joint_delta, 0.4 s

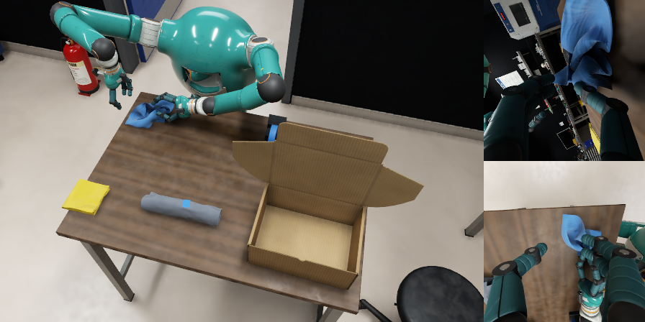R joints 151 84 -97 116 -57 94 61, 418 -217 159, -6 0 -100, -100 0 6, 52, tips 0 -35 146, 12 34 147, -12 34 146. L joints 136 52 -120 136 -55 -29 124, 345 -122 66, 3 -96 -26, 37 25 -89, 29, tips 0 23 145, 12 -22 147, -12 -23 147. Torso joints 349. Base. Camera 1321 470 1184, -58 -15 -80, -25 97 1

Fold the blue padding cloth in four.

R497500499501498497500501t500499500i500500500m500500500 L493493504496506498493499t500501500i500500500m500500500 T502
